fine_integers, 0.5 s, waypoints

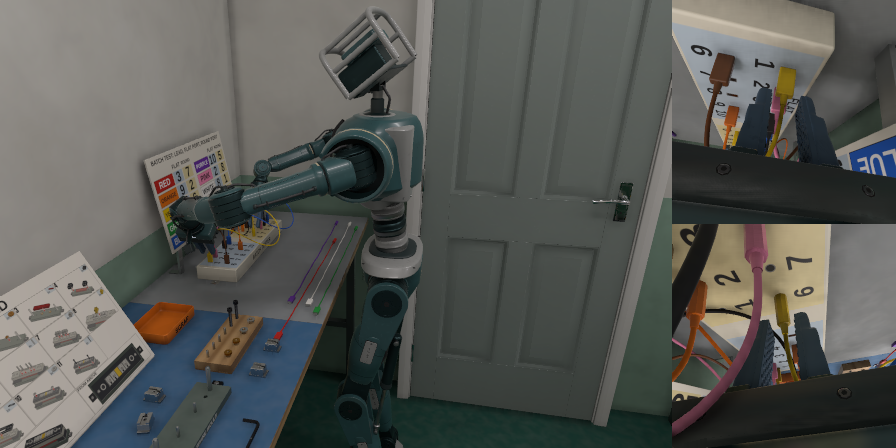R 491 -182 88, -1 55 -84, -100 -1 0, 19. L 547 76 93, 1 -55 -83, 100 0 1, 23. Base. Camera -149 1355 711, 20 -91 -36, -98 -21 0
49124,-18169,8814,-19069,18837,5664,1949,54722,7563,9347,18855,18878,-5576,2270,0,0,0

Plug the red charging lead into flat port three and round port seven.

47325,-18771,17447,-20104,19922,4212,1949,51089,10694,18281,20458,20489,-3106,2270,-11,0,-1
